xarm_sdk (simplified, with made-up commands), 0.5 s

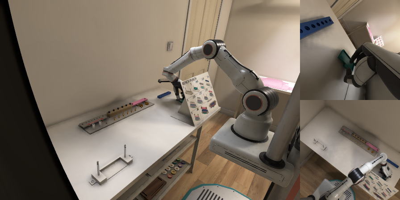R 611 -308 823, -40 -2 -91, 2 -100 1, 12, tips 25 43 154, 25 90 157, 9 62 106, -14 57 94, -30 55 84. Base. Camera -16 913 1406, 57 -71 -41, -76 -64 7
arm.set_servo_cartesian([611.3, -308.2, 823.1, 179.6, 23.8, 1.1])
arm.set_gripper_position(74)
arm.move_thumb(24.6, 42.8, 154.4)
arm.move_index(24.9, 90.3, 156.8)
arm.move_middle(9.0, 61.7, 105.6)
arm.move_ring(-14.2, 57.2, 93.9)
arm.move_little(-30.2, 55.5, 84.4)
base.move(0.0, 0.0, 0.0)

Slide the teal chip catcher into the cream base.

arm.set_servo_cartesian([610.9, -308.3, 804.3, 179.9, 24.1, 1.4])
arm.set_gripper_position(75)
arm.move_thumb(24.2, 42.6, 154.7)
arm.move_index(24.2, 90.4, 157.0)
arm.move_middle(8.9, 61.8, 105.8)
arm.move_ring(-14.2, 56.9, 94.1)
arm.move_little(-29.7, 55.6, 84.2)
base.move(-0.1, 0.0, 0.0)
